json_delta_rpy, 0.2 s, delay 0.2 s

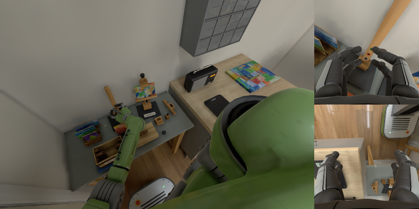R 173 -475 211, 0 0 -100, 0 100 0, 126, tips 18 -74 147, 18 74 147, -18 74 147, -18 -74 147. L 629 -18 171, 87 26 -42, 41 -86 30, 24, tips 18 20 145, 18 -20 145, -18 -19 145, -18 20 145. Base. Camera 97 -37 863, 52 -28 -81, -47 -88 0

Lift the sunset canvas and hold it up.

{"left": {"position": {"x": -13.1, "y": 4.3, "z": -0.9}, "rotation": {"roll": -8.8, "pitch": 7.5, "yaw": 6.9}, "grip": 0.22, "thumb": {"thumb_x": 0.0, "thumb_y": 6.6, "thumb_z": 2.4}, "index": {"index_x": 0.0, "index_y": -10.4, "index_z": 3.1}, "middle": {"middle_x": 0.0, "middle_y": -10.4, "middle_z": 3.1}, "ring": {"ring_x": 0.0, "ring_y": 8.5, "ring_z": 3.1}}}
